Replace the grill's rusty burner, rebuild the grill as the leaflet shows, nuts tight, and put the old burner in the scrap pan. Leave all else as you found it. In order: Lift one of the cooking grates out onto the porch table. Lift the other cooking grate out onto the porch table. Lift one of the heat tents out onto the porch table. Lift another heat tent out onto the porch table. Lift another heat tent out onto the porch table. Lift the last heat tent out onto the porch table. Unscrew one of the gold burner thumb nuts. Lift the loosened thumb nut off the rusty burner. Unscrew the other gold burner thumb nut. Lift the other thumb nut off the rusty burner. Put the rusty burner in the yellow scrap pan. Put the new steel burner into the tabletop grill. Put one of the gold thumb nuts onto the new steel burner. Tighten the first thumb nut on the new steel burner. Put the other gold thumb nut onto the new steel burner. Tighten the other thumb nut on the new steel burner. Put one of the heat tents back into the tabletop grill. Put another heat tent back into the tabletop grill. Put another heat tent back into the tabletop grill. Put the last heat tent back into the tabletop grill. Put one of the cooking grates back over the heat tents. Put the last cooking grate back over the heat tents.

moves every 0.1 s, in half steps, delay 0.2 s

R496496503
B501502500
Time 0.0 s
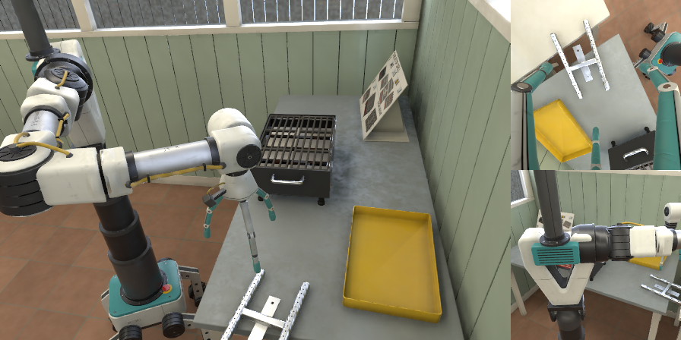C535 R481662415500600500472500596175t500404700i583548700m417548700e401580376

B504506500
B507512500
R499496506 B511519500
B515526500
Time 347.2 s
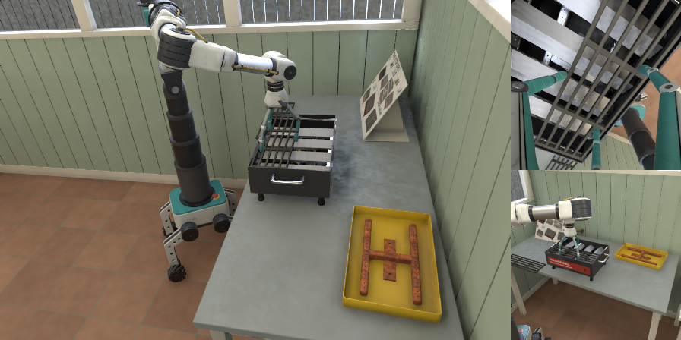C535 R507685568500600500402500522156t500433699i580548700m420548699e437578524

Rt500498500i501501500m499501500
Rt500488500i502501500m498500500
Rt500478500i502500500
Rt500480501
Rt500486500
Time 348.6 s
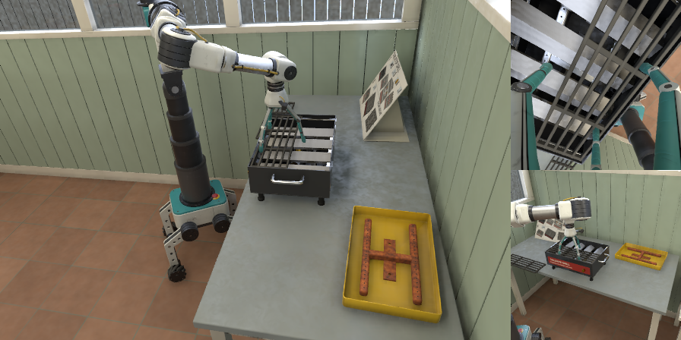C535 R507685568499600500402499522175t500404699i583548699m417548699e438579524

R498442502
R497434507t500506500i495497500m505496500
R498434511t500511500i490494500m510494500
R497446529t500512500i489494500m511494500
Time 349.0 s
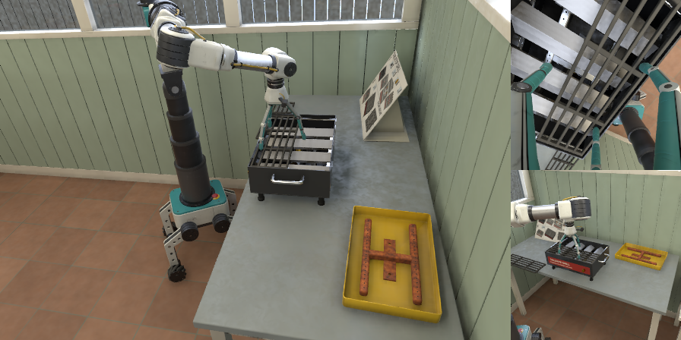C535 R507681568499600500402499522175t500404699i583548699m417548699e436578524

R496460558t500512500i490494500m511494500
R496476594t500512500i490494500m511494500
R496486629500500498500t500511500i490494500m510494500
R495492657t500511500i490494500m510494500
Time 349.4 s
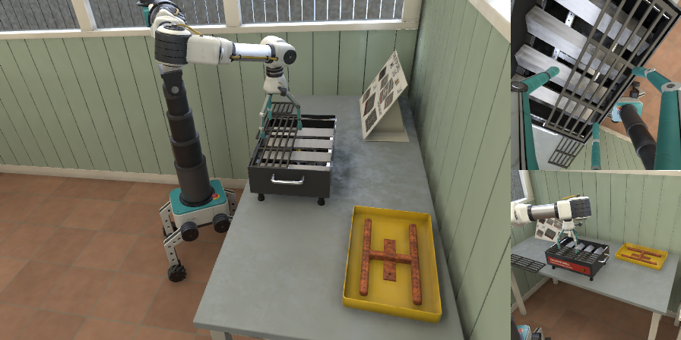C535 R507673572499600500402499522149t500419700i570540699m430540699e436577524

R496494671499500496500t500505500i494496501m507496501
R495496680t500520500i475486500m525485500e619580552
R494496682499500496500t500503500i498499500m501499500
R494496682499500496500
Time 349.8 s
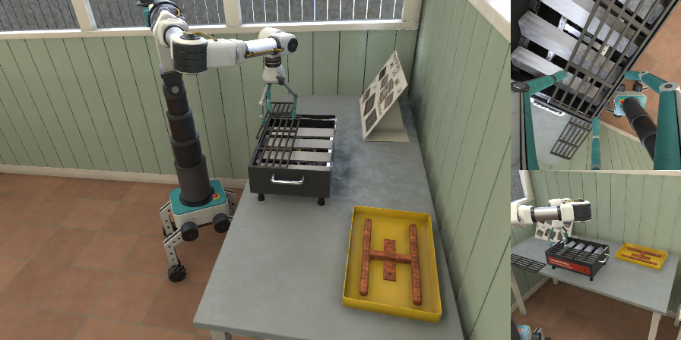C535 R507671593500600500402500522120t500433700i558533700m443533700e448586528

R494496682499500496500
R494496682499500496500
R494496682499500494500
R494496682
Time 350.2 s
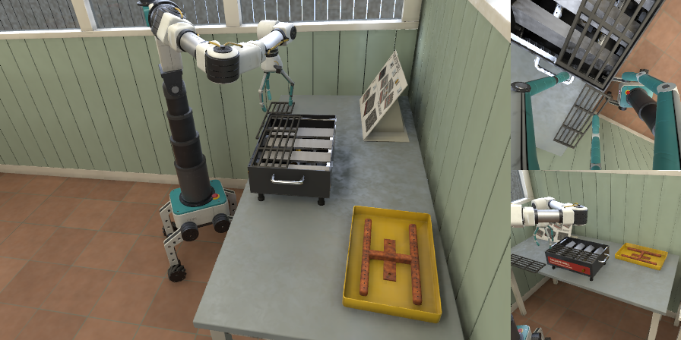C535 R506671620502600499402502522114t500436700i555532700m445531700e469599540

R494498682499500494500e607548656
R494500682
R493504680499502494500
R493520668
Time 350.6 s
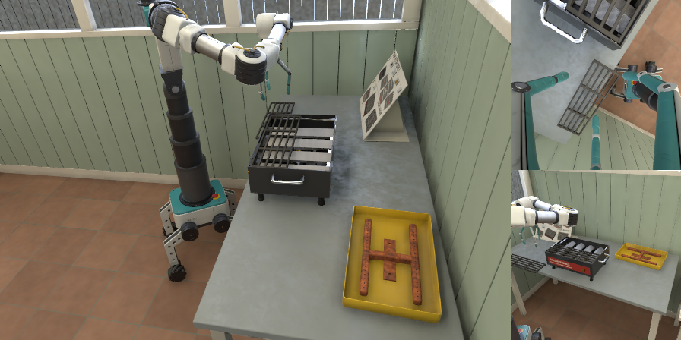C535 R506671648504600499402504522115t500436700i555532700m445532700e489610563

R494548647
R494584613501500496500
R495622574
R495644540
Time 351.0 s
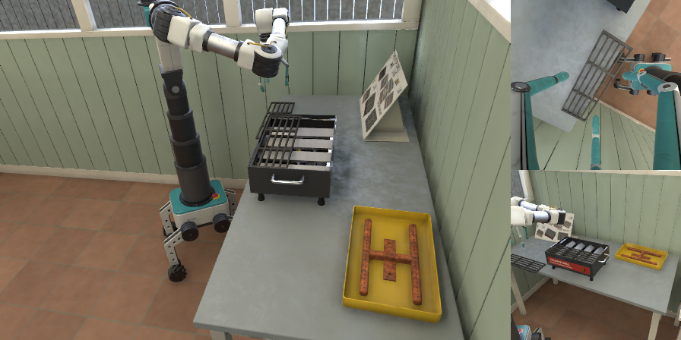C535 R506674674506600498403506522115t500436700i555532700m445532700e500615589

R495650517
R495636507
R496610503
R496576501
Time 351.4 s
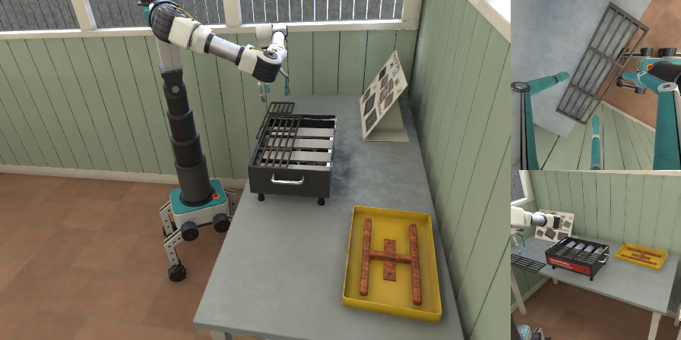C535 R506694684507600498403507522115t500436700i555532700m445532700e498625597

R498542500500500498500
hold
hold
hold
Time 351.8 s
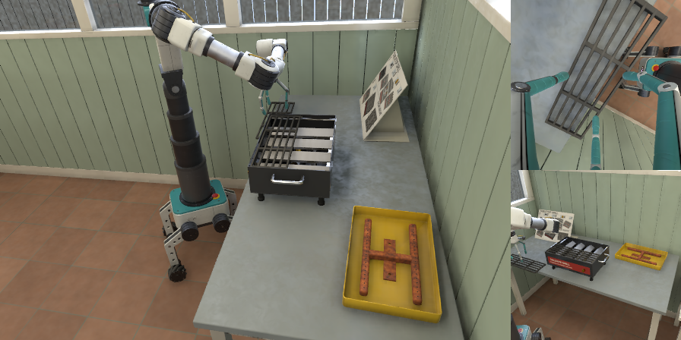C535 R505709684507600498403507522115t500436700i555532700m445532700e495631597

hold
R494512503
R491528506
R491550506
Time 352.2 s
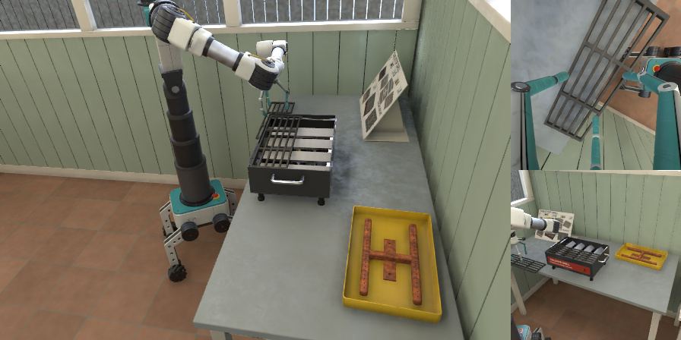C535 R505710684508600498403508522115t500436700i555532700m445532700e495631597

R492562503
R496562501
R496552501
R496540501
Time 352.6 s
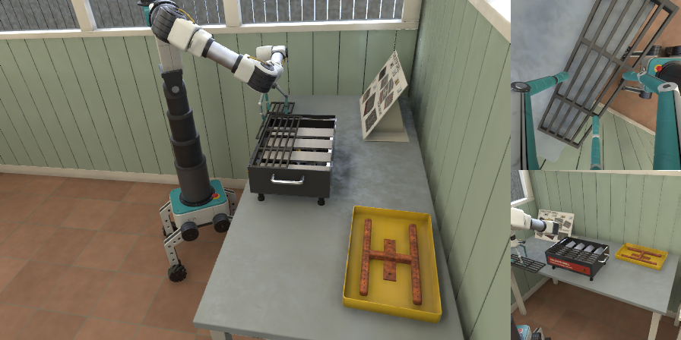C535 R505717684507600498403508522115t500436700i555532700m445532700e494634598

R498530502
hold
R498510502
hold
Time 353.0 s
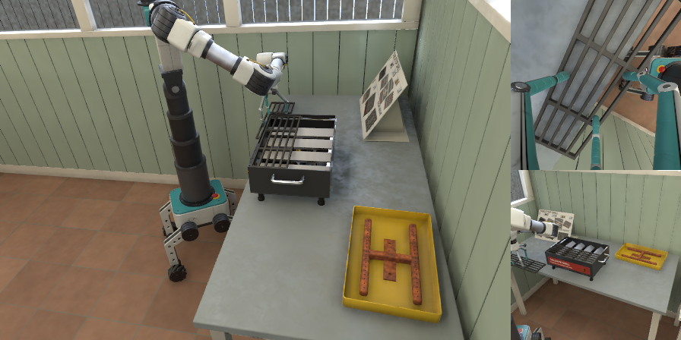C535 R505724684508600498403508522114t500436700i555532700m446532700e492637599

Rt500502500i498499500m501498500
Rt500505500i496498500m503497500
Rm504497500
Rt500505500i496498500m504498500
Rt500501500i496497500m504498500
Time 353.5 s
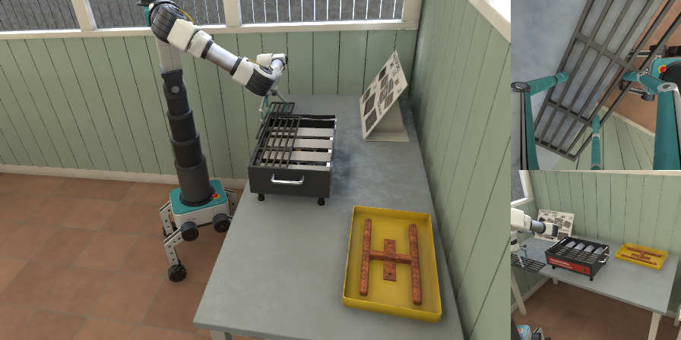C535 R505725685508600498403508522111t500437699i553531700m448530700e492637599

Ri496497500m504497500
Ri496497500m504497500
Ri496497500m504497500
Rt500501500i496497500m504497500
Ri496497500
Rm504497500
Ri496497500
Rm504497500
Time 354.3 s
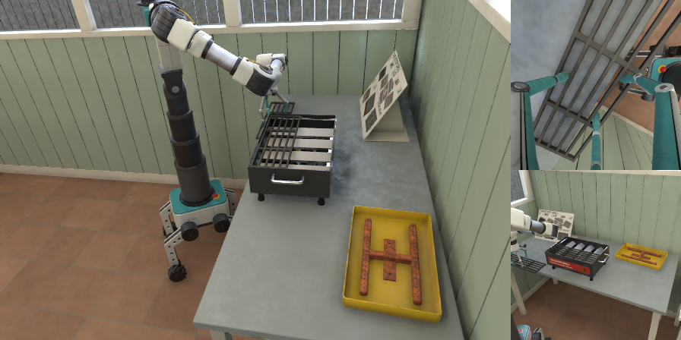C535 R504725685508600498403508522101t500437699i547528700m454528700e492637599

Rm503496500
Ri497496500m503496500
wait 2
R500498500i497496500m503496500
Rm499499500
Ri500499500
Rt500519500i479486497m521486497
Rt500537496i458474489m543474489
Rt500550492i445465480m555465480
Ri457467482
Rt500549492i471468486m530468485
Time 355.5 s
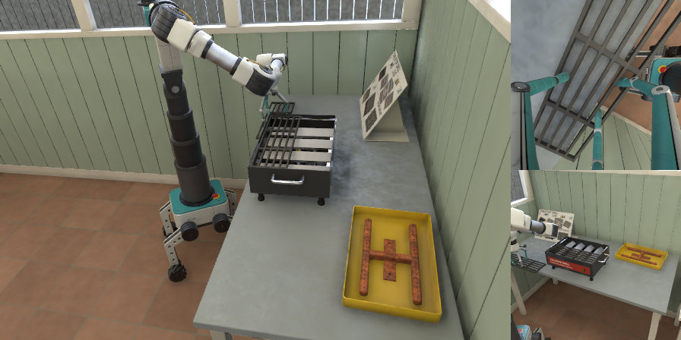C535 R505725684508600498403509522083t500439699i532527699m469526699e492637599

Ri479471488m521471488
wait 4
R494494501
hold
hold
